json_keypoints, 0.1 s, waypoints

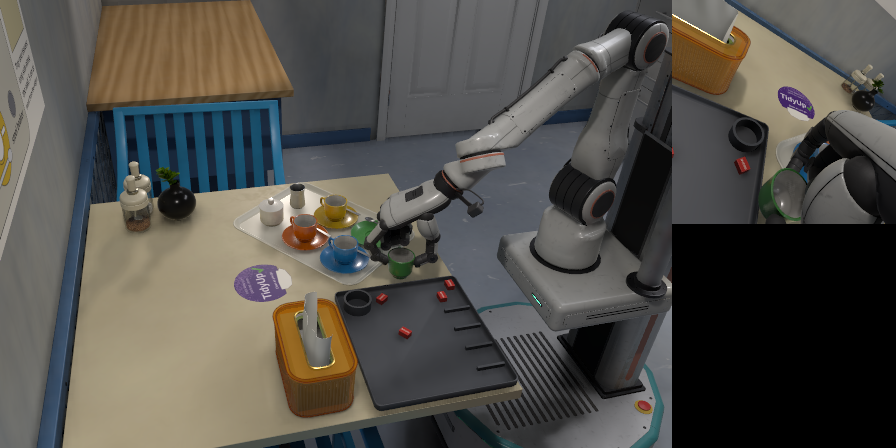R 528 80 813, 0 1 -100, 95 -30 -1, 30, tips 22 32 160, 23 101 160, 9 64 89, -15 61 79, -31 59 72. Base. Camera 951 1082 1655, -22 -79 -57, -97 25 3
{"arm": {"points": [528.2, 78.4, 932.8, 504.2, 87.2, 812.9, 551.4, 72.1, 812.6], "thumb": [22.4, 31.7, 159.6], "index": [22.7, 101.2, 160.0], "middle": [8.8, 63.9, 89.2], "ring": [-14.7, 61.3, 79.1], "little": [-31.5, 59.2, 72.0]}, "base": [0.0, 0.0, 0.000]}

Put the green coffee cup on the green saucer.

{"arm": {"points": [524.3, 28.9, 932.8, 508.6, 30.3, 812.7, 541.7, 27.3, 812.9], "thumb": [23.6, 48.2, 155.1], "index": [25.0, 85.1, 155.1], "middle": [8.8, 63.3, 89.6], "ring": [-14.6, 61.0, 79.1], "little": [-30.5, 59.1, 72.3]}, "base": [0.0, 0.0, -0.001]}
